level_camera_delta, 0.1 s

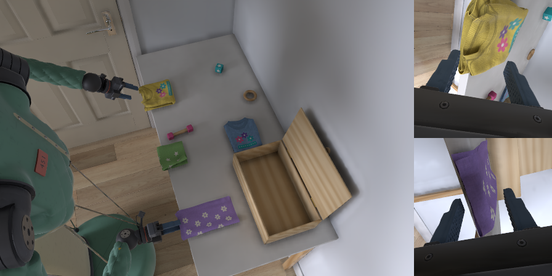R -129 1374 393, 95 7 30, 7 -100 2, 54. L -375 1301 1028, 73 64 22, 61 -77 19, 60. Base. Camera 2155, -1 86 51, 100 1 0

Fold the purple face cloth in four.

R506496502500500500494 L500500500500500500500 B500500500
